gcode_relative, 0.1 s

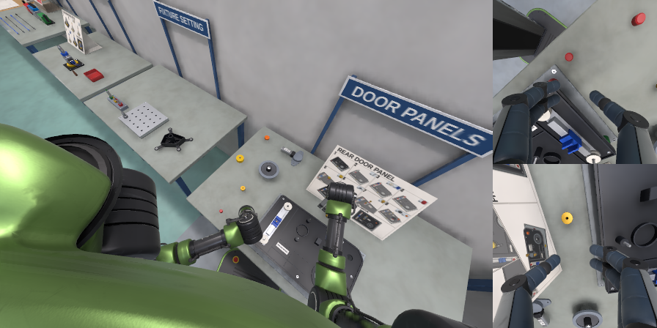R 500 -219 133, 0 0 -100, -91 42 0, 43, tips 0 -31 145, 12 30 147, -12 30 146. L 275 93 98, -2 -2 -100, 88 48 -3, 43, tips 0 31 145, 12 -30 147, -12 -29 147. Base. Camera 96 26 930, 49 19 -85, 37 -93 0

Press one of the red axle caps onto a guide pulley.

T1 G91 G1 X0.0 Y0.0 Z0.0 A0.0 B0.0 C0.0 S43.9
T2 G91 G1 X5.6 Y25.7 Z-6.7 A0.2 B0.1 C1.1 S43.6
